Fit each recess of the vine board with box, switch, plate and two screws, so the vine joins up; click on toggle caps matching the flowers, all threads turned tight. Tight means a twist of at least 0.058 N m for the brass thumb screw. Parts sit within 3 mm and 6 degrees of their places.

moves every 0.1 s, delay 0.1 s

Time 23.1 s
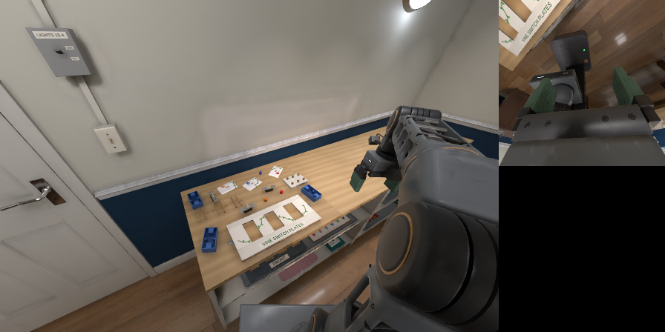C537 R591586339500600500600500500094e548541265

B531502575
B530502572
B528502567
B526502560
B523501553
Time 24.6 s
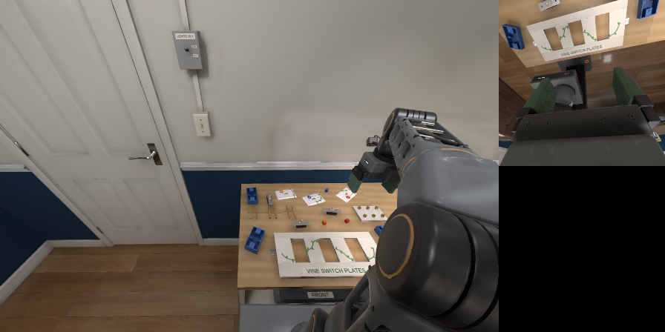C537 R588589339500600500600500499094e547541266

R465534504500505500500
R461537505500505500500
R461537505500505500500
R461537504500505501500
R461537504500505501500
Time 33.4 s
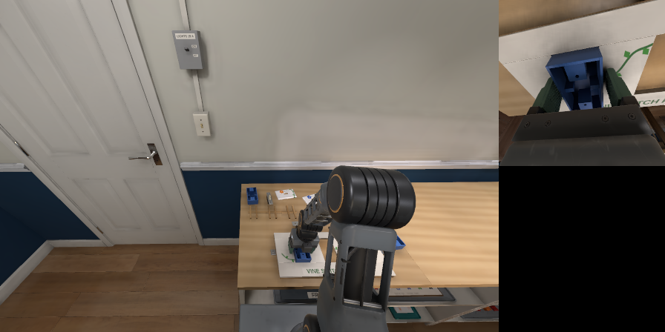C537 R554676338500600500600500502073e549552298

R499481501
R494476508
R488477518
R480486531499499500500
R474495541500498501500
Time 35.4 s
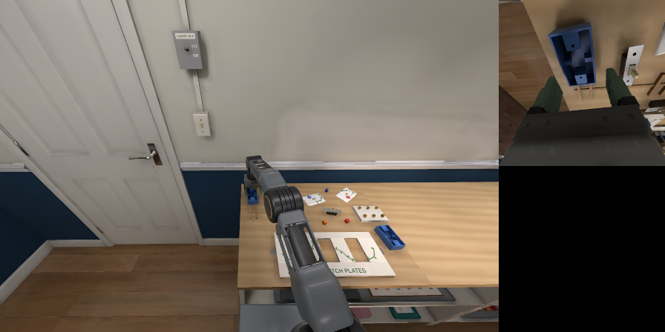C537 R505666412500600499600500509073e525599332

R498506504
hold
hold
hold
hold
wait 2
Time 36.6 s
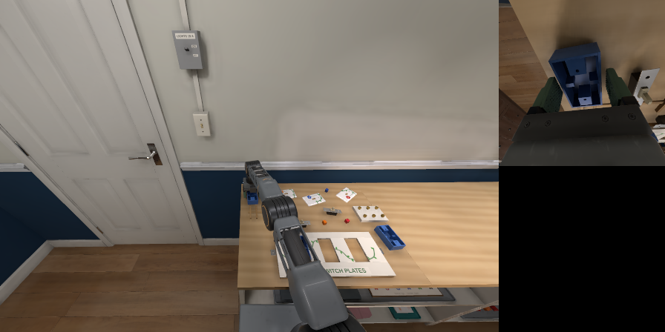C537 R504676415499600500600500509073e525610334

hold
R500500500
hold
R500500500500500500460
R500500500500500500460
R500500500500500500460
R500500500500500500460
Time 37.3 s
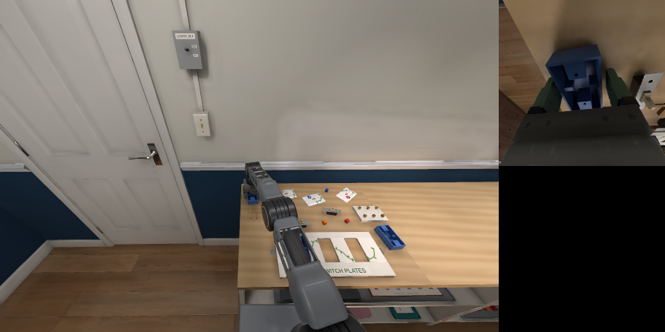C537 R504677415499600501600500509069e525612334

R500500500500500500460
R500500500500500500490
R500500500500500500490
R500500500500500500490
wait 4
R500489500
R501477499
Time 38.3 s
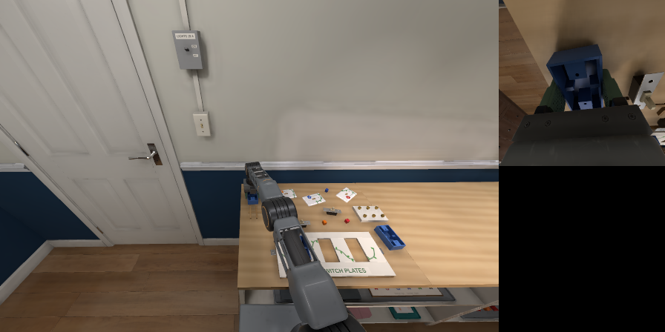C537 R504677415499600500600500509057e525612334

R505467495
R511465490
R520474481
R529487472500501500500
R535494466
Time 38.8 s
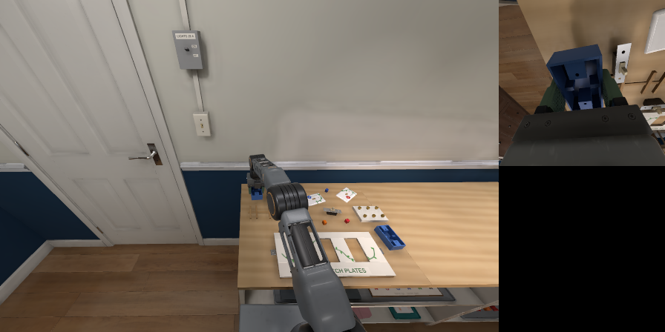C537 R511662409499600501600501509057e528592330

R538498463499501500500
R539501461499501500500
R540501461
R540500462499501500500
R539500462
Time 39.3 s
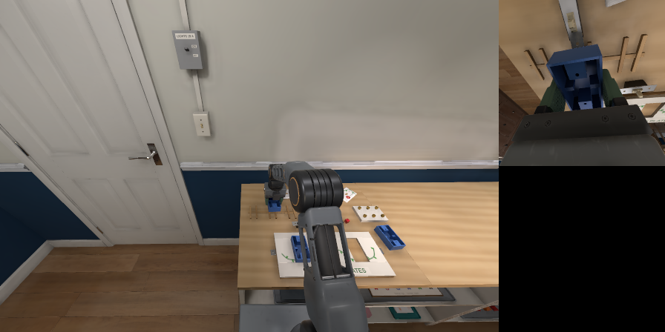C537 R532662388499600501600501507057e538568318

R539501462499501499500
R540501461500501499500
R540500462500501500500
R539500462
R539501462499501499500
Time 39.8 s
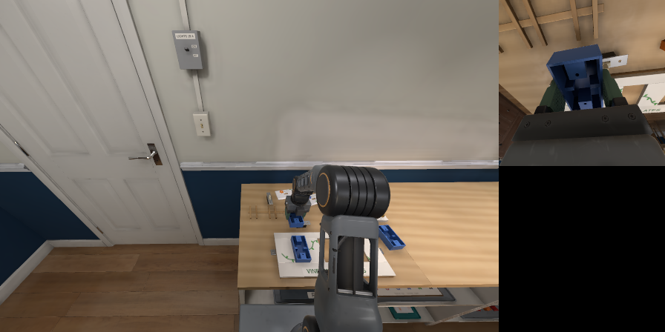C537 R554662367499600502600501505057e547557306

R540501462
R540500462500501500500
R539500463500501500500
R537503465
R533508469499501499500
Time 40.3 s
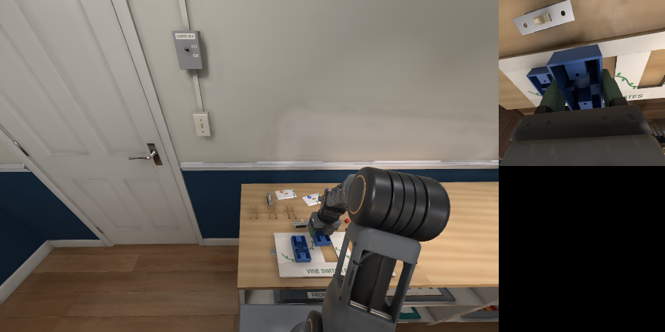C537 R576662346499600502600501503057e556550294

R523514479
R511519490
R503516498
hold
hold
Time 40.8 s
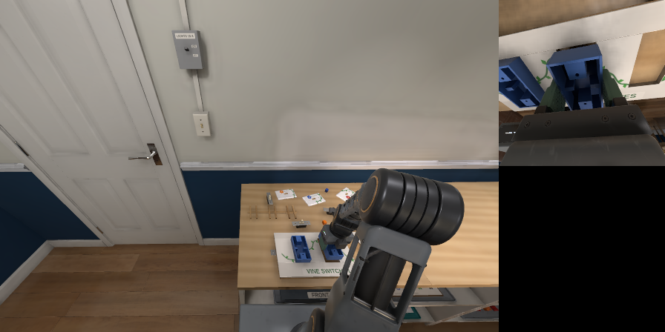C537 R584670338500600501600500502057e562552294

R500499500
hold
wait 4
R500504499500501500500
R499509498
R499510498499501500500
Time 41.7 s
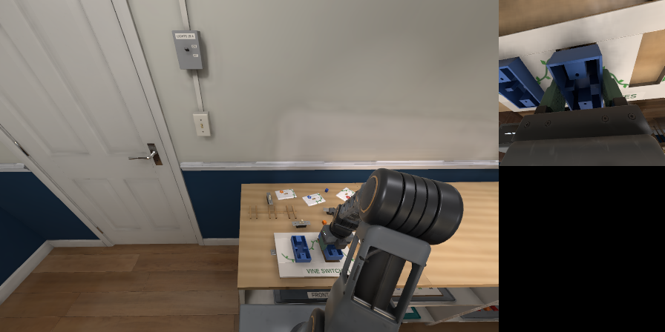C537 R584670338500600501600500502057e562552295

R500508499
R500508500500500500500
R500507500
R500504500
hold
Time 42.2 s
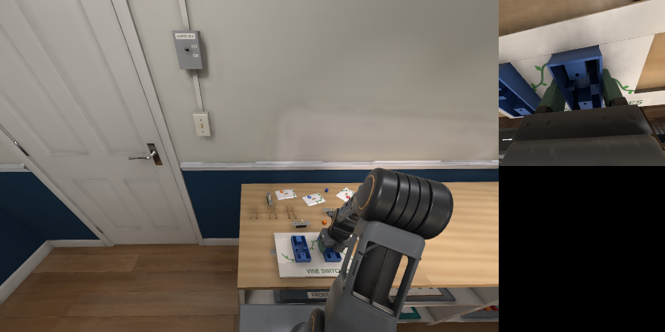C537 R584675338500600500600500501057e564554298

hold
R500503500500500500516
hold
hold
hold
hold
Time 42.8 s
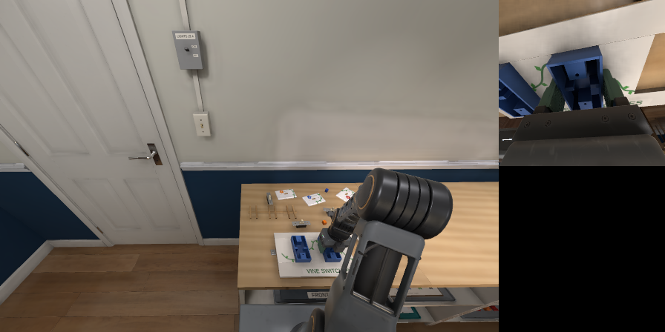C537 R584675338500600500600500501064e564554298

hold
R500494500
R500486500
R503480501
R510477502
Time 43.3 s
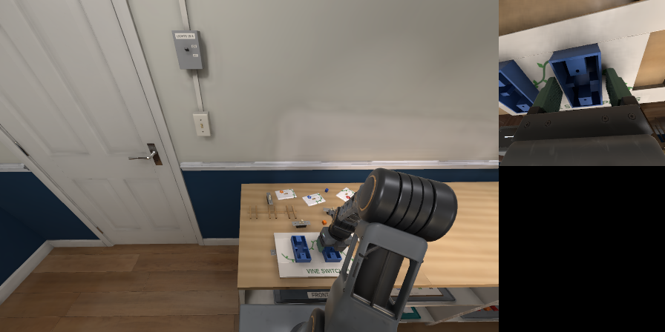C537 R584672338500600500600500501073e563553296

R523481504500499500500
R538490507
R548499510500499500500
R551503510500498500500
R551503510500498500500
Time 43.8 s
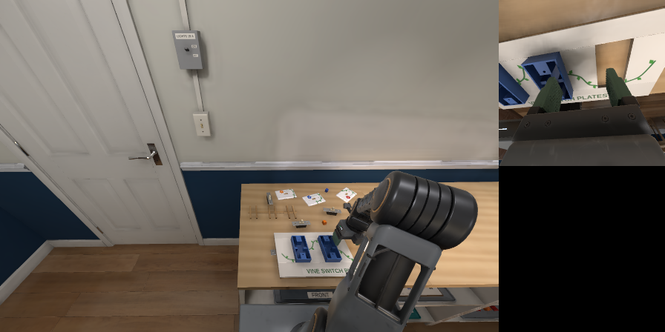C537 R602666342499600501600501503073e568554294

R551503510500498500500
R551504510500498499500
R551504510
R550504510500498499500
R550504510
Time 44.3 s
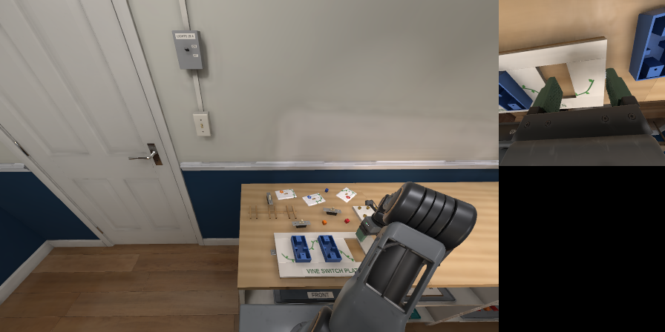C537 R630667347499600500600501506073e583565299

R550504510500498500500
R549504509
R541503508501499499500
R530502506501499499500
R518501504
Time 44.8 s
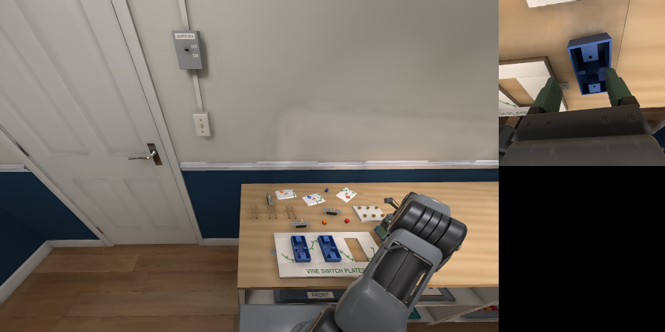C537 R655669352499600501600501510073e596583303

hold
hold
hold
hold
hold
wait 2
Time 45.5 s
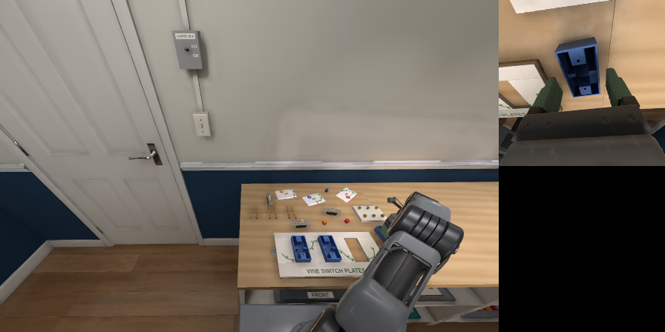C537 R658669353500600501600500510073e599587303

R501510500
R501519500499499500500
R500520500
R499515500
R500508500
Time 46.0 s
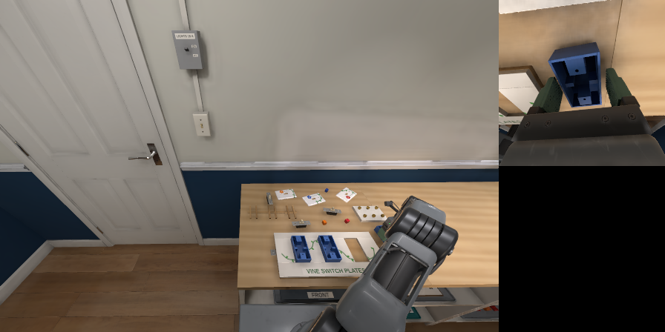C537 R659676353500600500599500511073e600591304

hold
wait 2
R500500500500500500460
R500500500500500500460
R500500500500500500460
hold
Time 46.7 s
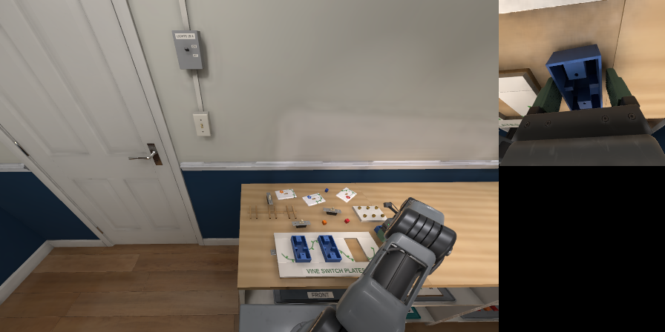C537 R659677353500600500599500511069e600592304

R500500500500500500460
R500500500500500500460
R500500500500500500490
R500500500500500500490
R500500500500500500490
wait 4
R499490500
R497479499
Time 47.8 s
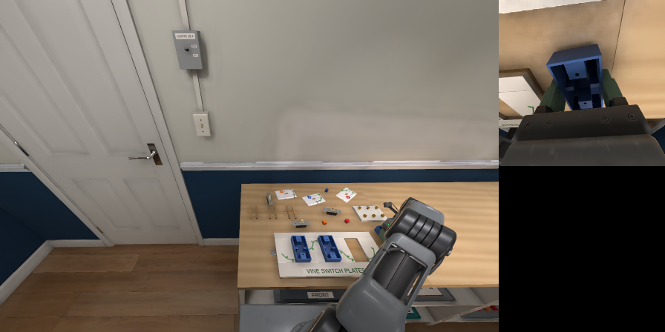C537 R659677353500600500599500511057e600592304

R486476496500501500500
R473480492500502500500
R461488488500502500500
R453497485500502500500
R450501484500503500500
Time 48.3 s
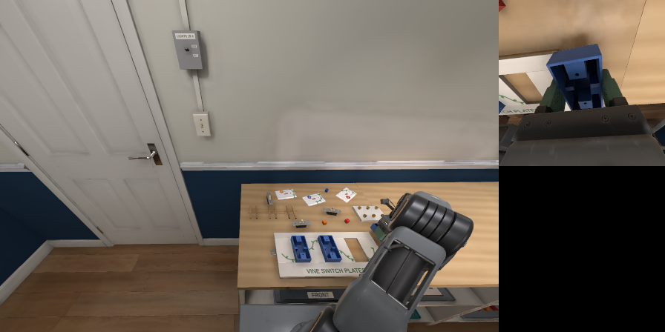C537 R645668349500600500600500508057e593576301

R450501484499503501500
R451501484499503501500
R453501485500503501500
R463501488500502500500
R476500492
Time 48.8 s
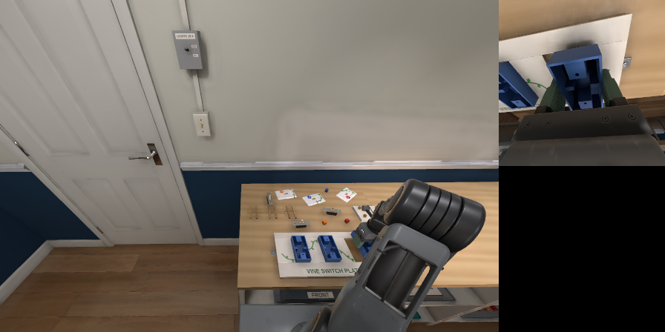C537 R619669340500600500600500503057e579561296

R488500497
hold
hold
hold
hold
hold
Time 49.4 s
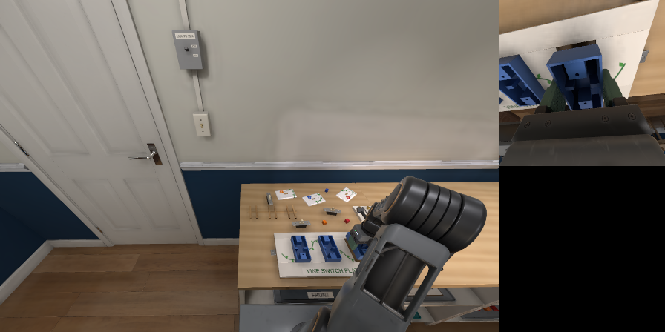C537 R614669339500600500600500502057e576558295

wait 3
R500505499500501501500
R499511499500502501500
R499512500
R499510500
R500508500
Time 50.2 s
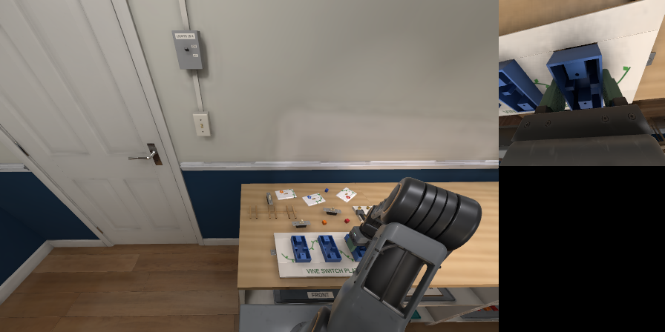C537 R614673338499600500600501501057e577560297

R500507500
R500504500
hold
hold
R500503499500500500516
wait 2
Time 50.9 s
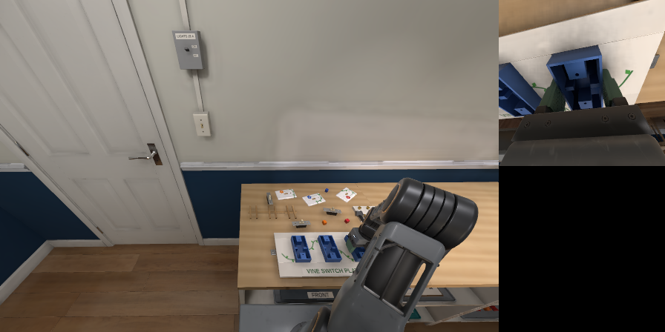C537 R614675339500600500600500501057e578561298

R500502500
hold
hold
R500495500
R500486500
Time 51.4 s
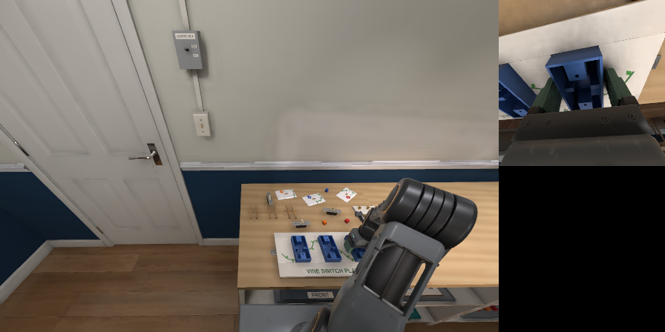C537 R614675338500600500600500501073e578561298

R500479503500497500500
R499476509500493500500
R498480521500483500500
R496490536500471500500
R494498546500463500500
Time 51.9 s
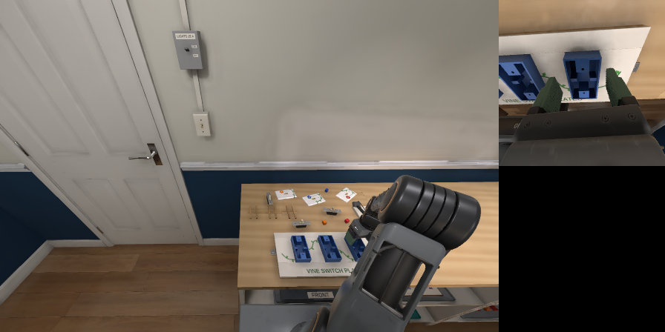C537 R613665345500600500598500520073e575558296

R494502550500459500500
R494502552501457500500
R494502552501457500500
R494502550501458500500
R494503546501462500500
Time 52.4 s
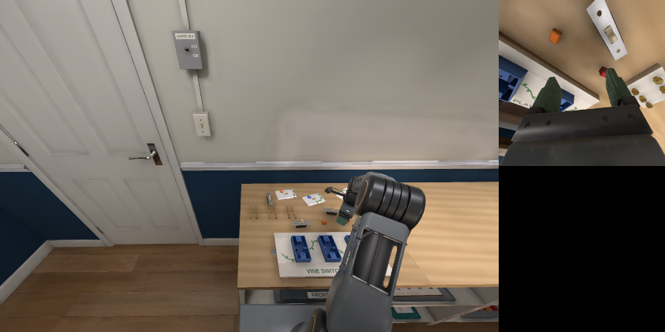C537 R610665373500600500554500584073e574569310

R496502537501469500500
R497501526501479500500
R499501514501488500500
hold
hold
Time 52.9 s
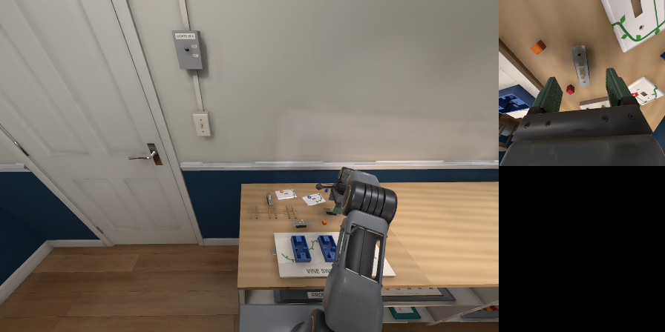C537 R608666388500600500513500599073e574581319

hold
hold
hold
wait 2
R500509500499501500460
R499518500499502500460
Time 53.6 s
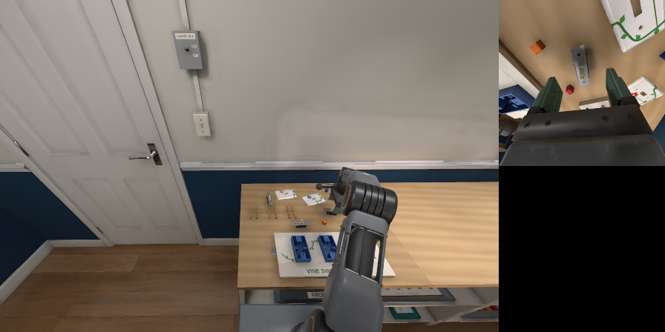C537 R608666388500600501514499599073e574581319

R499519501500502500460
R500514500500501500460
R500508499500500500465
hold
R500499500
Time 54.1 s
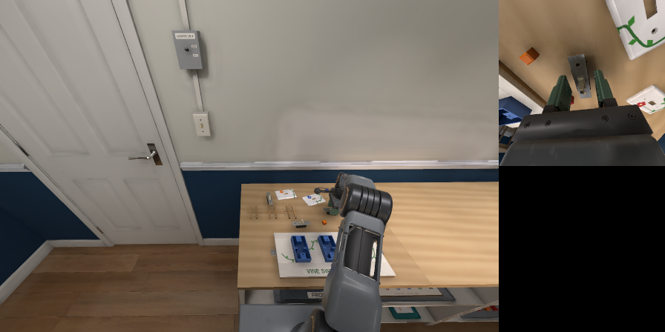C537 R608674388500600500515500599036e575585321

hold
hold
hold
R500500500500500500477
hold
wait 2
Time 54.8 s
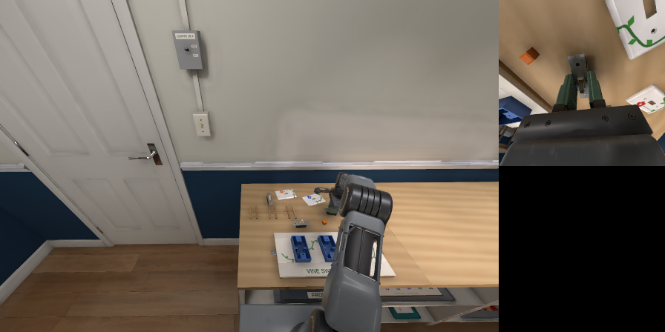C537 R608674388500600500515500599016e575585321

hold
hold
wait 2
R500489500
R500476500
R500466498500502500500
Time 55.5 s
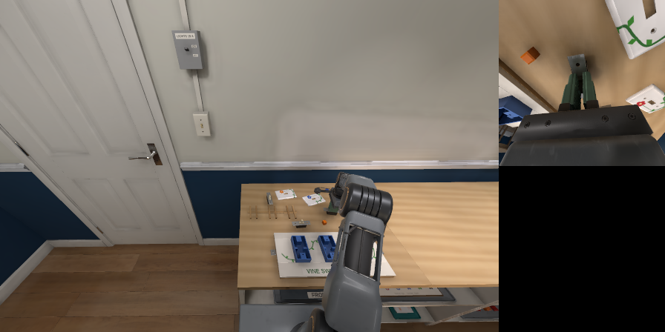C537 R608672388500600500515500599008e575584321

R501463492500507500500
R503472478500518500500
R505485463500530500500
R506496452500539500500
R506501447499543500500
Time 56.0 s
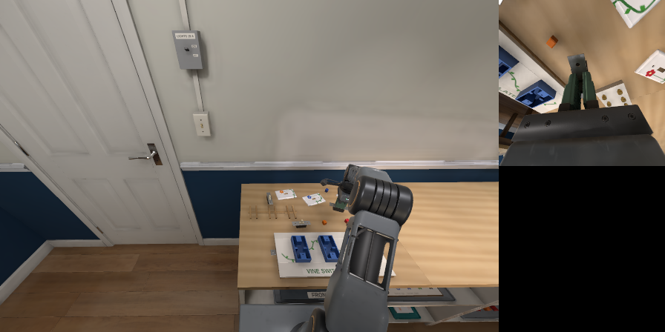C537 R609657379500600501542499591008e573570312

R506503445499545500500
R507504446500544500500
R506504449500541500500
R505503454499537501500
R504502466499528501500
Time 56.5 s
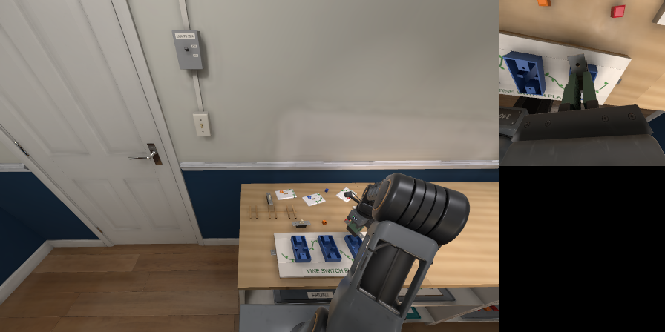C537 R612659349500600501595499531008e572557296

R503502479499518500500
R502501490499509500500
hold
hold
hold
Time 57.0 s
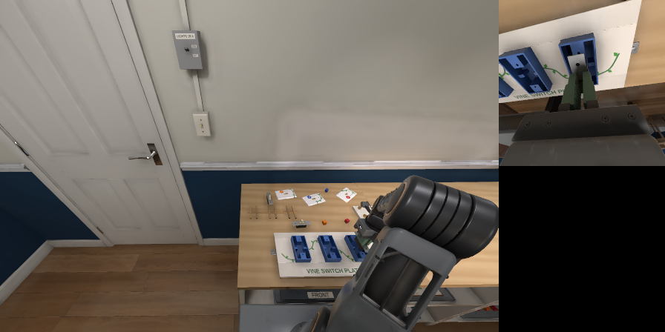C537 R614660338500600500600500500008e572554291

hold
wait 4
R500505500501500499500
R500509500
R500510500
R500510500
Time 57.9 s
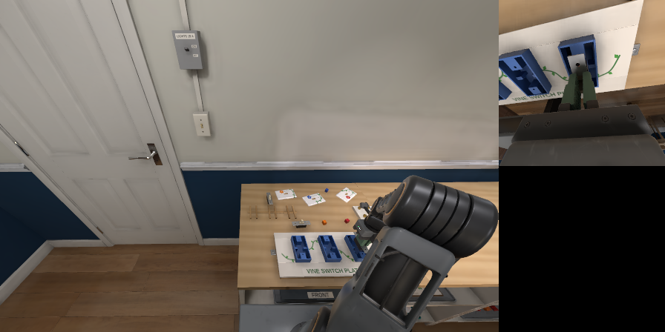C537 R614662338500600501600500501008e573555292

R500512500
R500513500
R500512500
R500509500
R500505500
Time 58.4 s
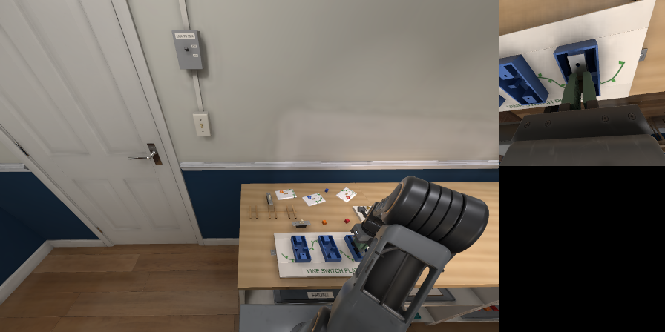C537 R614668338500600501600500501008e575558295

hold
hold
R500502500500500500515
hold
hold
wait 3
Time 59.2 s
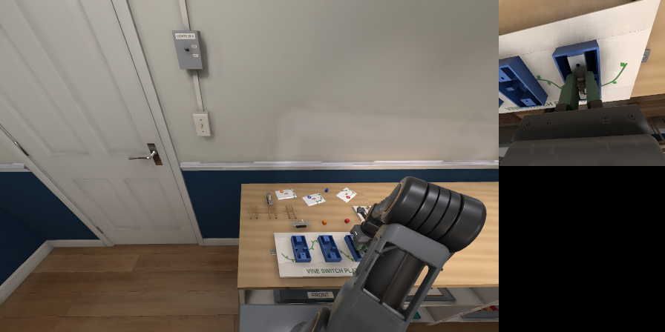C537 R614669338500600501600500501020e576558295

hold
hold
R500495500
R500486500
R497479503
R492477507
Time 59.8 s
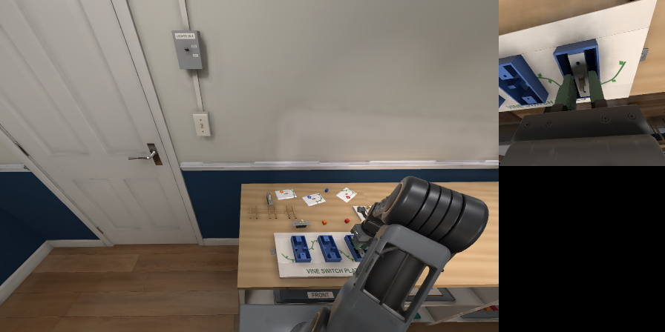C537 R614667338501600501600499501023e575557294

R482481515500499500500
R470491524
R462499531500499500500
R461503533500499500500
R460504532500499500500
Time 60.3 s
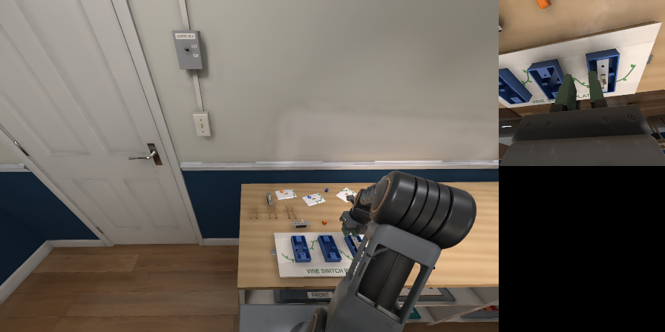C537 R601659348501600501600499502023e567554295

R460504532500498500500
R461504533
R460504533500499501500
R460504533500499501500
R460504533
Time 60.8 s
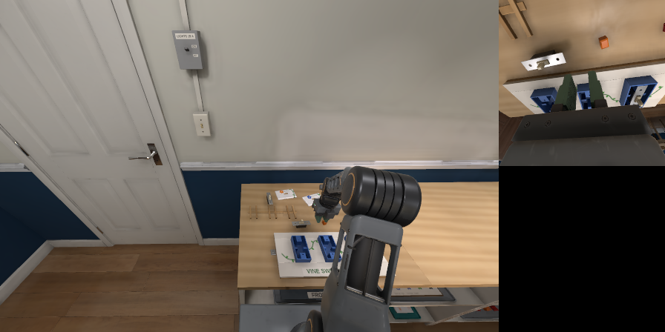C537 R579661367501600500600499505023e559558305

R460504532501498500500
R461504532
R461504532500499501500
R460504533500499501500
R460504533500498501500
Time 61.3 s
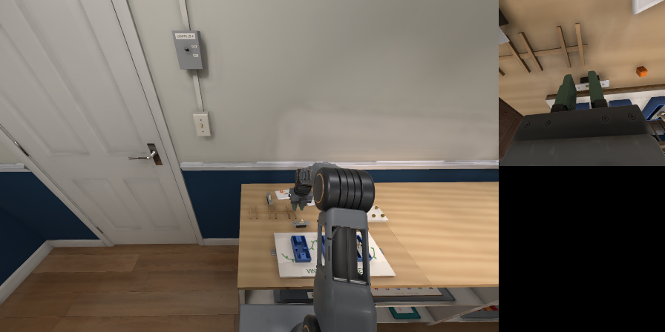C537 R557663385501600500600499507023e550566316

R460503533
R461504533500499500500
R462504531501499500500
R467503526501499500500
R476502520
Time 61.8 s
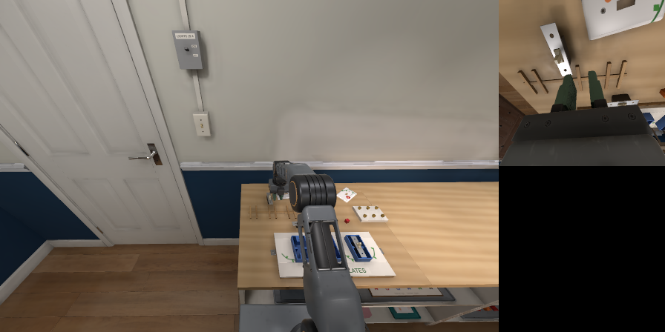C537 R535665402500600500600500509023e540580326

R487501512500499501500
R495501504
hold
hold
hold
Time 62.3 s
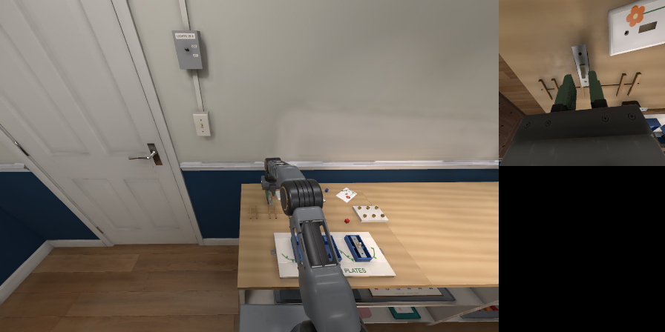C537 R528666408500600500599500511023e536587330

hold
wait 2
R502509502
R503517502500501500500
R502519501
R501514500
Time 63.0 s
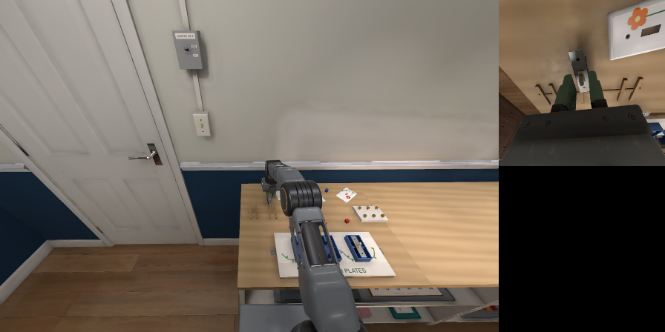C537 R529671409500600500600500510023e537589331

R500507500
hold
hold
R500500500
R500500500500500500477
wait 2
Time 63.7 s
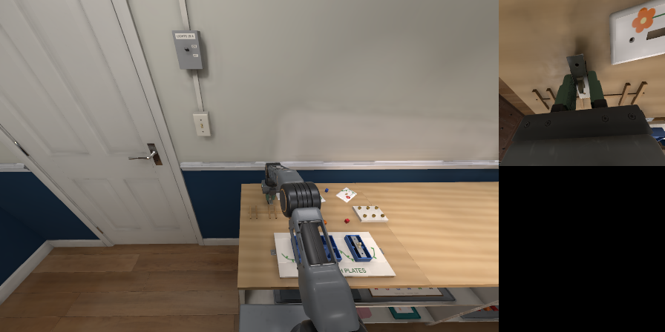C537 R529674409500600500600500510023e537591331

hold
hold
hold
hold
hold
R500490500
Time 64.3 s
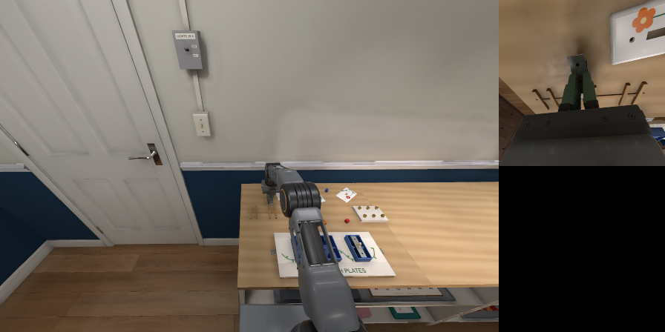C537 R529674409500600500600500510008e537591331

R500478500
R502468495
R504466487
R510474472500501500500
R515485458500502500500
